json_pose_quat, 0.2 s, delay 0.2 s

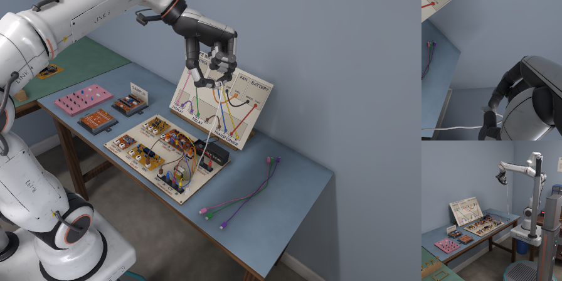R 476 -107 1318, -17 -54 -83, 95 -32 2, 0, tips 26 51 154, 27 80 156, 9 64 89, -14 61 79, -31 60 72. Base. Camera -66 -474 1719, 62 42 -66, 63 -77 11
{"arm": {"position": [0.476, -0.107, 1.318], "rotation": [0.179, 0.778, 0.554, -0.234], "gripper": 0.000, "thumb": [0.026, 0.051, 0.154], "index": [0.027, 0.080, 0.156], "middle": [0.009, 0.064, 0.089], "ring": [-0.014, 0.061, 0.079], "little": [-0.031, 0.060, 0.072]}, "base": [0.000, 0.000, 0.000]}

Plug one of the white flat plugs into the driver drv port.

{"arm": {"position": [0.477, -0.109, 1.318], "rotation": [0.178, 0.779, 0.554, -0.235], "thumb": [0.027, 0.056, 0.152], "index": [0.027, 0.074, 0.153]}}
